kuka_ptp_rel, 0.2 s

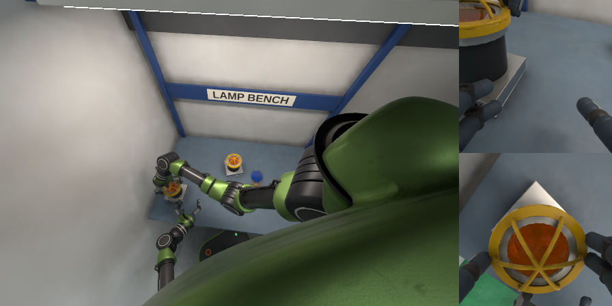R joints -31 19 75 37 -79 109, 504 110 125, 1 0 -100, 17 -99 1, 94, tips 0 -54 144, 12 57 146, -12 57 146. L joints -7 -26 89 85 -55 -4, 397 59 63, 83 -36 -43, -39 -92 0, 81, tips 0 52 146, 12 -51 146, -12 -42 147. Torso joints 780. Base. Camera 93 -32 952, 46 -26 -85, -49 -87 0

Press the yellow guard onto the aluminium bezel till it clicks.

R: PTP_REL {A1 -0.03, A2 -0.23, A3 2.77, A4 -0.43, A5 -1.87, A6 1.43}
R: GRIP(99.5)
R: SET_thumb({thumb_x 0.0, thumb_y -3.3, thumb_z -0.2})
R: SET_index({index_x 0.0, index_y 3.3, index_z 0.0})
R: SET_middle({middle_x 0.0, middle_y 3.3, middle_z 0.0})
L: PTP_REL {A1 -1.61, A2 -3.52, A3 9.20, A4 -12.64, A5 0.01, A6 20.42}
L: GRIP(84.3)
L: SET_middle({middle_x 0.0, middle_y -7.5, middle_z 0.0})
